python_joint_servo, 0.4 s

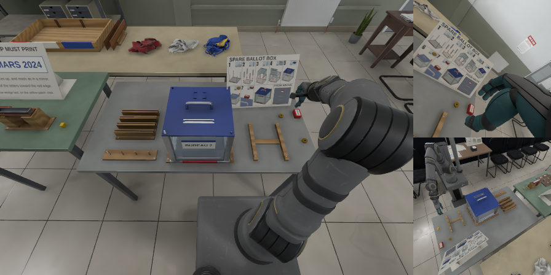R joints 37 17 8 105 36 16 -44, 533 -213 320, 17 -2 -98, 94 -28 17, 44, tips 13 11 104, 17 68 105, 3 67 105. Torso joints 579. Base. Head 0 56. Camera 11 158 819, 56 0 -83, 0 -100 0
arm.servo_j([0.640, 0.290, 0.138, 1.836, 0.623, 0.272, -0.769])
arm.gripper.move(0.044)
arm.move_thumb(0.013, 0.011, 0.104)
arm.move_index(0.017, 0.068, 0.105)
arm.move_middle(0.003, 0.067, 0.105)
torso.move(0.579)
base.move(0.000, 0.000, 0.000)
head.move(-0.001, 0.978)

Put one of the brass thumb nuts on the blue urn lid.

arm.servo_j([0.692, 0.564, -0.004, 1.428, 0.500, 0.526, -0.716])
arm.move_middle(0.003, 0.068, 0.105)
